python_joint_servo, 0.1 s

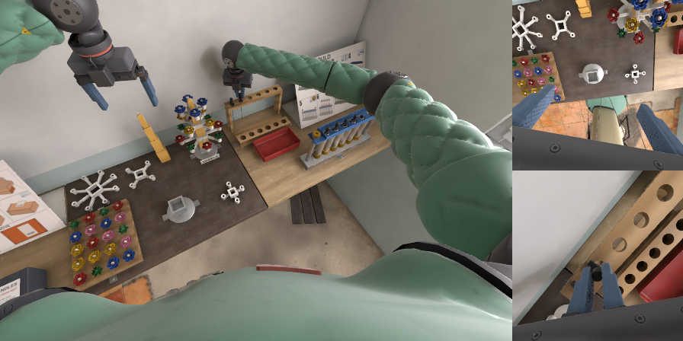R joints 68 21 -81 77 58 -82 72, 919 -29 196, 20 -6 -98, -27 -96 0, 12. L joints 75 60 -67 130 -90 102 -111, 588 253 471, 0 0 -100, 0 -100 0, 110. Torso joints 947. Base. Camera 136 -4 840, 52 -6 -85, -12 -99 0
right.servo_j([1.180, 0.375, -1.409, 1.349, 1.009, -1.429, 1.252])
right.gripper.move(0.012)
left.servo_j([1.303, 1.045, -1.174, 2.277, -1.574, 1.779, -1.936])
left.gripper.move(0.110)
torso.move(0.947)
base.move(0.000, 0.000, 0.000)

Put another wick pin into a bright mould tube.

right.servo_j([1.212, 0.392, -1.389, 1.392, 1.037, -1.465, 1.193])
right.gripper.move(0.000)
left.servo_j([1.303, 1.045, -1.174, 2.278, -1.574, 1.779, -1.936])
